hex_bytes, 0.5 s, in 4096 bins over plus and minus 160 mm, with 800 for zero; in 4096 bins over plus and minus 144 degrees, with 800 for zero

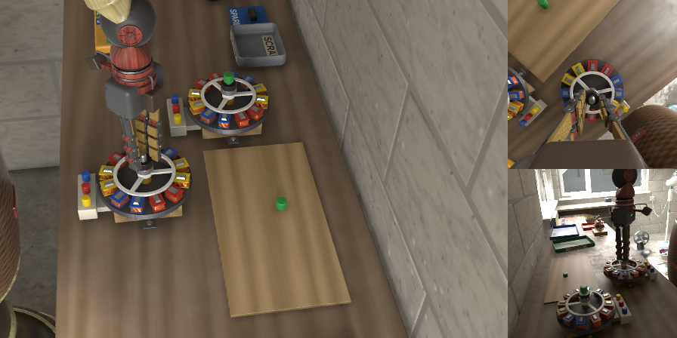R -161 877 879, 0 100 0, -53 0 -85, 27. Camera 984, 3 72 70, 100 -4 0

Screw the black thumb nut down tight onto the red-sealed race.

8087EA810803801B77DC5
